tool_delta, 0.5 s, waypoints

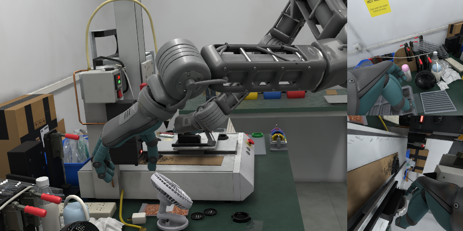R 25 420 1454, 16 45 88, -98 -3 19, 43, tips 15 7 124, 15 87 126, 6 44 71, -10 40 64. L -97 261 705, 0 94 33, 100 0 1, 60, tips 15 -9 125, 21 -84 125, 5 -84 125, -13 -85 122. Base. Camera 629, -2 24 97, 100 7 0

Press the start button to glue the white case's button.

R480462490499504501499t500500500i500500500m500500503r500500502 L500500500500500500501t500500500i500500500m500500500r500500500 B500500500
